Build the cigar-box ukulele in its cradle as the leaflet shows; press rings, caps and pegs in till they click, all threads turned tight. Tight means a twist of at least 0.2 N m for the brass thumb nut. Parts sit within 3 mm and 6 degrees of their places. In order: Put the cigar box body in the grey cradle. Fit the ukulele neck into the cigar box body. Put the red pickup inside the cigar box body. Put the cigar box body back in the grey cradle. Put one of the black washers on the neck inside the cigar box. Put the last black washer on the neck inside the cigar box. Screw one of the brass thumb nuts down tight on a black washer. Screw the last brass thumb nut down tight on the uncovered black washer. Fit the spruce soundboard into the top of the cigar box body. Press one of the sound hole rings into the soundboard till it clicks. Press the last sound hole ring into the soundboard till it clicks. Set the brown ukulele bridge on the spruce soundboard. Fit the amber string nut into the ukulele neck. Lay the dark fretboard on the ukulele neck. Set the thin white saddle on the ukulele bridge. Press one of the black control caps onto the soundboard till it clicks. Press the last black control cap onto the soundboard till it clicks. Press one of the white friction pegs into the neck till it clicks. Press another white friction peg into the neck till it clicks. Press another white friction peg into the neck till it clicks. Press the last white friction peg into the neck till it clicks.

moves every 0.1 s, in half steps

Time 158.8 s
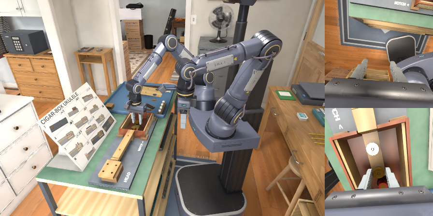C531 R462673508500600500403500524034e505570554 L521621431500600500517500599058e592548453

R497504500500380500500
R497504500500380500500
R497504500498378499500
R499504502498378499500
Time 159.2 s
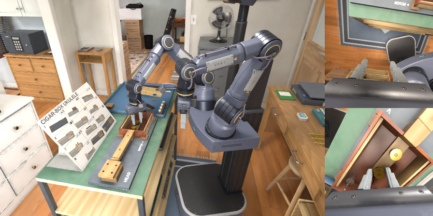C531 R462673508500600500420500440034e501573561 L521621431500600500517500599058e592548453

R496504502500380500500
R499504502500380500500
R497502500500386500485
R499504502500428500500
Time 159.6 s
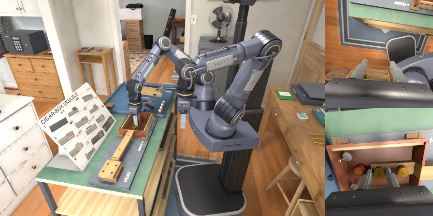C531 R462673508500600500489500401034e497577566 L521621431500600500517500599058e592548453

hold
hold
R496502502
hold
hold
R497502500500500500490
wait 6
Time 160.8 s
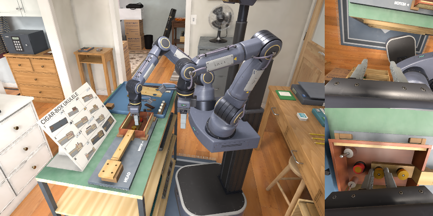C531 R462673508500600500493500400025e496578567 L521621431500600500517500599058e592548453

R497502500500546500500
R497502500500594500500
R497502500500614500500
R497502500500618500500
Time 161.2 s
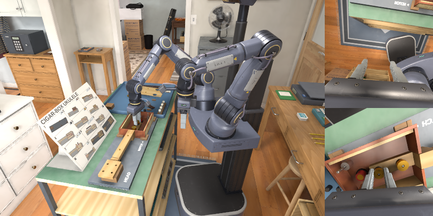C531 R462673507500600500443500418024e499575564 L521621431500600500517500599058e592548453

R497502500500616500500
R497502500500616500500
R499502502500618500500
R498502503500618500500e535474454
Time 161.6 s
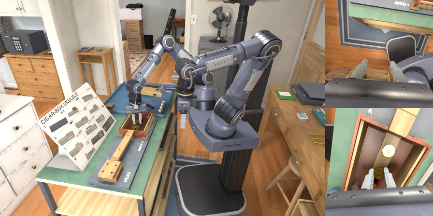C531 R462673507500600500401500488024e502572558 L521621431500600500517500599058e592548453

R498502503500618500500
R499502502500618500500
R499502502500616500500
R499502502500614500500
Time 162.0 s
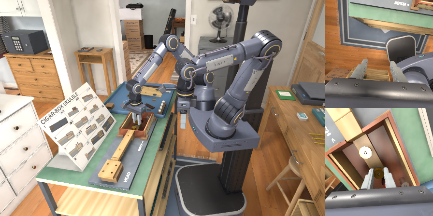C531 R462673507500600500426500567024e507569550 L521621431500600500517500599058e592548453

R499502502500616500500
R499502502498618499500
R499502502498618499500
R497502500501612498500
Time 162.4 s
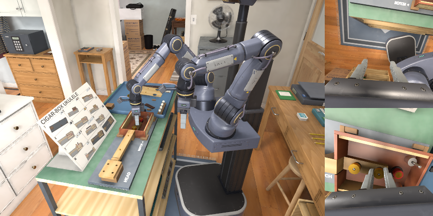C531 R462673508500600500500500600024e512568543 L521621431500600500517500599058e592548453

R497502500501590498500
R497502500500564500500
R499502502500550500500
R499502502500548500500
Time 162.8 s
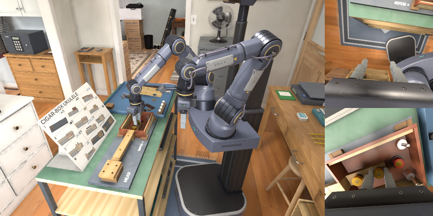C531 R462673507500600500552500586024e514569538 L521621431500600500517500599058e592548453

R497502500500548500500
R497502500500548500500
R497502500500548500500
R497502500500550500500
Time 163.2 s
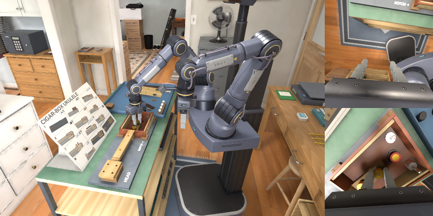C531 R462673508500600500581500559024e517569534 L521621431500600500517500599058e592548453

R497502500500548500500
R497502500500548500500
R497502500500548500500
R497502500500548500500
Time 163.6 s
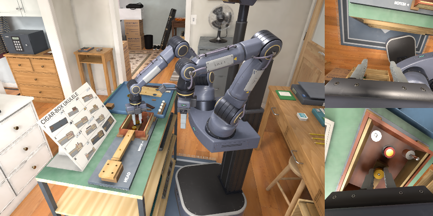C531 R462673508500600500595500531024e518570531 L521621431500600500517500599058e592548453

R497502500500546500500
R497502500500548500500
R497502500500548500500
R497502500500548500500e532498469
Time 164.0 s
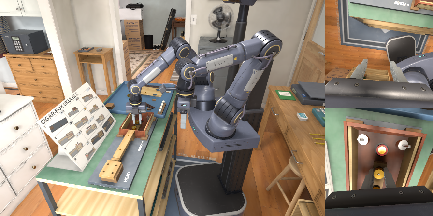C531 R462673508500600500600500492024e521571527 L521621431500600500517500599058e592548453

R497502500500548500500
R497502500500546500500
R497502500500536500500
R496502502500524500500
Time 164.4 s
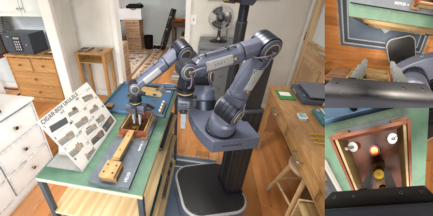C531 R462673508500600500594500466024e522572524 L521621431500600500517500599058e592548453

R498504503500498500500
hold
R499504502
hold
hold
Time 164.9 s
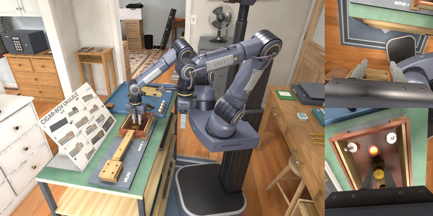C531 R462673508500600500594500466024e522572524 L521621431500600500517500599058e592548453

R499504502500506500500
R499504502500514500500
hold
hold
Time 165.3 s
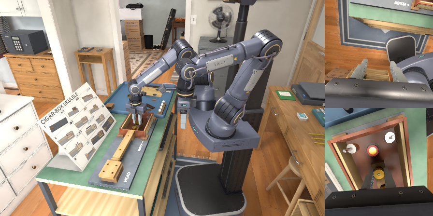C531 R462673508499600500592500462024e522572524 L521621431500600500517500599058e592548453

R499504502500504500500
hold
hold
R499504502501502498510
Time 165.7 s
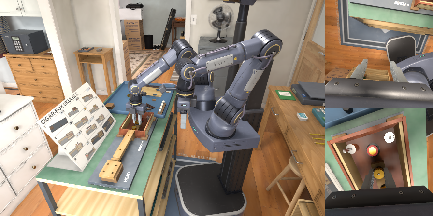C531 R462673508499600500592501461024e522572524 L521621431500600500517500599058e592548453

hold
hold
hold
R496498502
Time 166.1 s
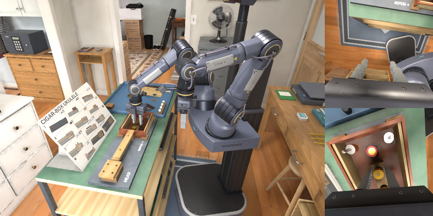C531 R463673508500600501592500460034e522572523 L521621431500600500517500599058e592548453

R496482502
R497464508498498499504
R505460541499484502500
R515466582500466503505
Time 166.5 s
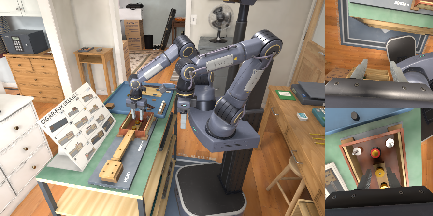C531 R463666513499600500595501467043e524568527 L521621431500600500517500599058e592548453

R525480613502454501500 L497502505
R527492625500448500504
R526498632502444501500
R528502633502444501505
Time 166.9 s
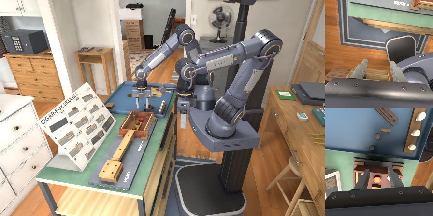C531 R469663539497600500600503505052e527557545 L521621432500600500517500599058e592548453

R528504633503444502500
R528504633504444501505
R528504633504444501500
R528504633503444500505
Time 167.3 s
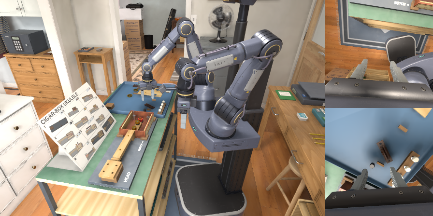C531 R475663567496600501590504544062e529552566 L521621431500600500517500599058e592548453

R526506632504444501500
R525508631504446501505
R525510631504446501500
R525512631504446501505
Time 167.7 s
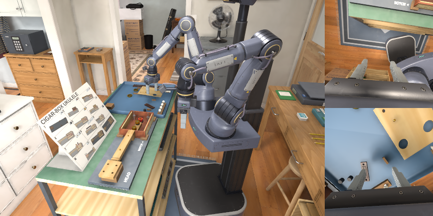C531 R481664594494600501566503575072e533551583 L521621431500600500517500599058e592548453

R525516633504444501500
R523522629506446502503
R523530619506450502500
R522536607504456501500
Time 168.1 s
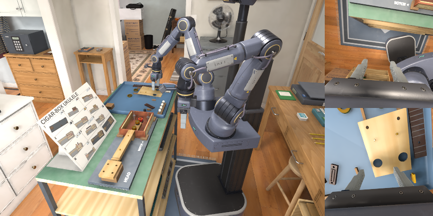C531 R487668620492600501534501594075e534553595 L521621432500600500517500599058e592548453

R512538573503470500500
R504538542503482500500
R499526519
R500512507
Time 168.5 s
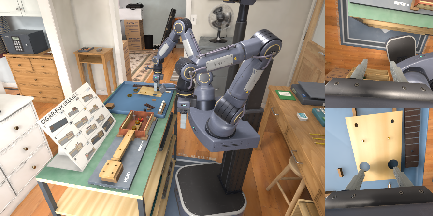C531 R488674627492600502523500597075e529557600 L521621431500600500517500599058e592548453

hold
hold
R491522506
R485540507501498498500
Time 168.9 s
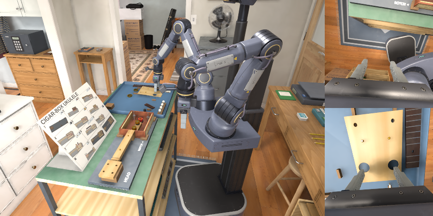C531 R488676627492600502523500597075e528558600 L521621431500600500517500599058e592548453

R485548507
R491540506
R498526503
hold
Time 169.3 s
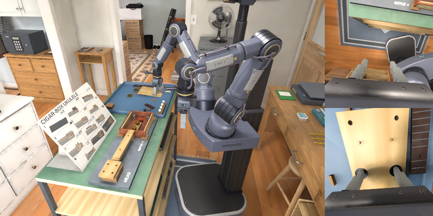C531 R487683627493600502522499598075e522562602 L521621432500600500517500599058e592548453

hold
R495504504500500500460
R497504505498500499460
R497504505498500499460
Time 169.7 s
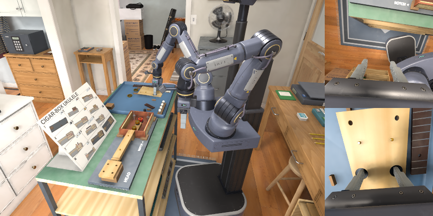C531 R487683627493600502522500598075e522562602 L521621431500600500517500599058e592548453

R498504503500500500500
R498504503500500500460
R498504503500500500460
R497504505500500500490
R498504503500500500490
R498504503500500500490
hold
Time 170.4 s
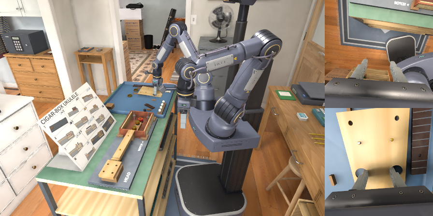C531 R487683627493600502522500598054e522562602 L521621431500600500517500599058e592548453

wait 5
R497506505
hold
hold
R497486505
R496462499500502500500
R490434480500508500500
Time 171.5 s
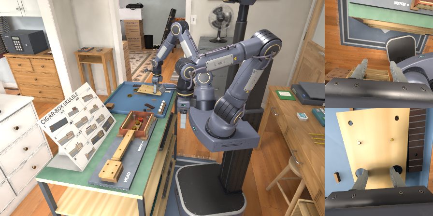C531 R487677627492600502523500597054e525560601 L521621432500600500517500599058e592548453

R485422455498518499500
R479424426497528498500
R474438403497534498500
R470456387497540498500e561468463
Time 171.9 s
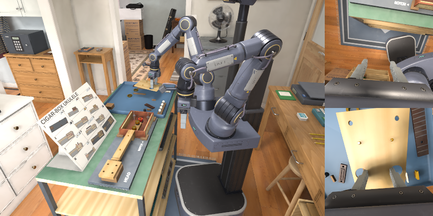C531 R483661609493600502543501590054e536552593 L521621431500600500517500599058e592548453

R468468379497544498500e547476462
R469480377497544498500e531482463
R468486376497544498500e520486458
R467492374496544499500e510490448
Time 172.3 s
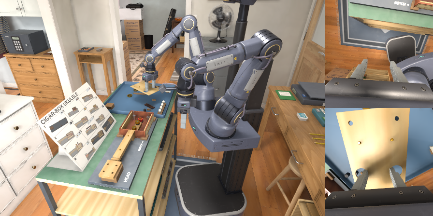C531 R478656583495600502569502572054e537549583 L521621432500600500517500599058e592548453

R467496371496544499500 L496502502
R467498374496546499500
R467502374497544498500
R468504379497542498500
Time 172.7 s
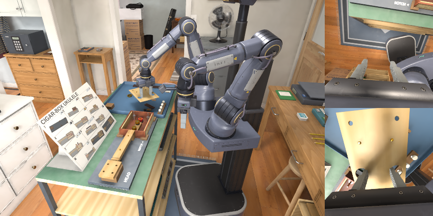C531 R472656556497600501588502547054e532551567 L521621431500600500517500599058e592548453

R469504382498542499500
R470504383497542500500
R472506387497540500500
R472508391497538498500
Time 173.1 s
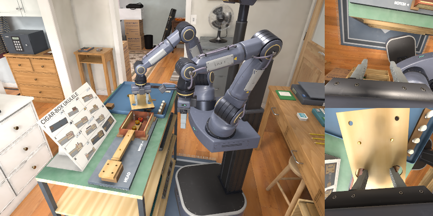C531 R467656531498600501598502518054e528555550 L521621431500600500517500599058e592548453

R471510396497536498500
R473510400498536499500
R477512405498534499500
R478514413498530499500
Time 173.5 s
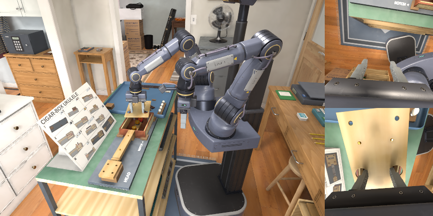C531 R463658510500600500600500493054e525563535 L521621431500600500517500599058e592548453

R478520421498528499500
R483526441500522500500
R488528465500514500500
R493520485
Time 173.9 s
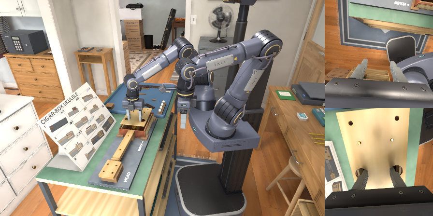C531 R460662498500600500598500479054e523570526 L521621431500600500517500599058e592548453

hold
hold
hold
R496506502
R496510502
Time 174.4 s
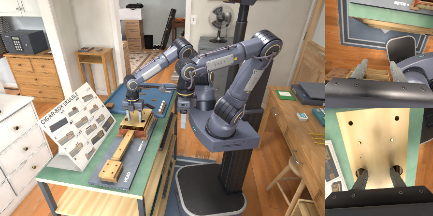C531 R460663498500600500598500479054e522571525 L521621431500600500517500599058e592548453

R497512500
R497512500
R497512500
R499512502
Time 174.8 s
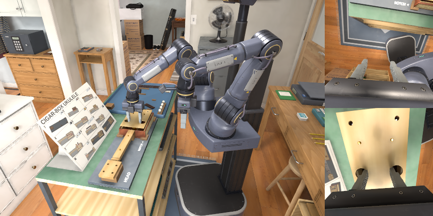C531 R460664498500600500598500479054e522571525 L521621431500600500517500599058e592548453

R499510502
R496508502
R496510502
R497512500
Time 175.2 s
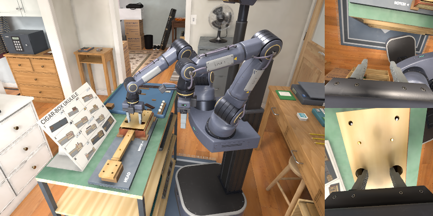C531 R460666498500600500598500479054e521572525 L521621431500600500517500599058e592548453

R499516502
R496516502
R496516502
R499514502
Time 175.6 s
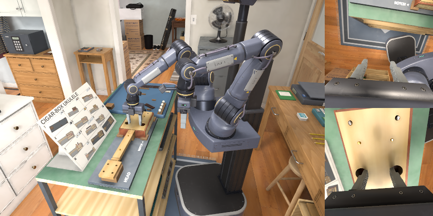C531 R460668498500600500598500479054e521573524 L521621431500600500517500599058e592548453

R499512502
R498502503
hold
hold
R499504502
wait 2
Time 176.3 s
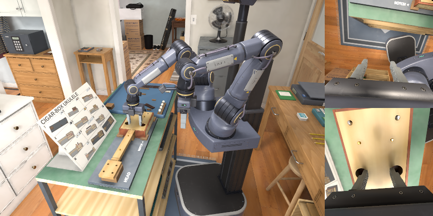C531 R460669498500600500598500479054e521573524 L521621431500600500517500599058e592548453

R497504500498500499522
hold
hold
hold
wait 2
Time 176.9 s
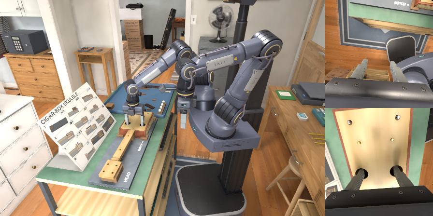C531 R460669498500600500598500479076e520573524 L521621431500600500517500599058e592548453

R498498503
R498482503
R496464509500498500500
R489460543500486500500
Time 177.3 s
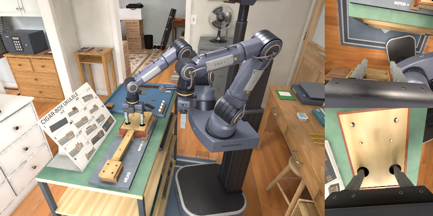C531 R460665499500600500598500479076e521571526 L521621431500600500517500599058e592548453

R481466582500472500495
R476476616500462500500 L497502505
R473486628500456500492
R472494632500456500500
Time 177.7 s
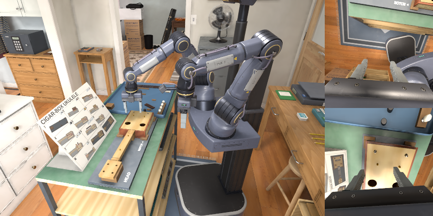C531 R456658520500600499600501504068e519564539 L521621432500600500517500599058e592548453

R472498632501456498497
R472500632501454498500
R473502631500454500497
R472502632500454500500
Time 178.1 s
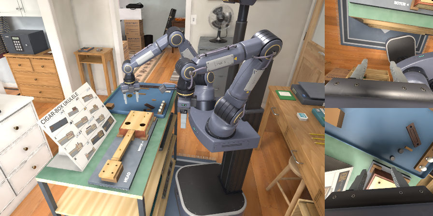C531 R450658547500600499593500536062e514562556 L521621432500600500517500599058e592548453

R472504632502456501500
R470506631502456501500
R472508630500456500495
R471510634500454500500
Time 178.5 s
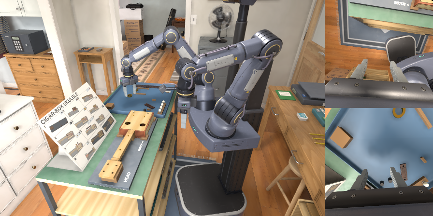C531 R444658574500600500577501564057e509564572 L521621432500600500517500599058e592548453

R473516631500456500497
R473524628500456500500
R473532628501456498500
R475546615502460501500
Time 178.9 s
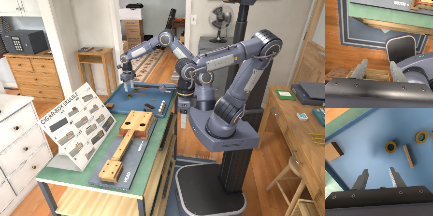C531 R439662601500600499552500585054e503571586 L521621432500600500517500599058e592548453

R477556594502468501500
R485554563500480500500
R489544529500490500497
R493528510502496501497
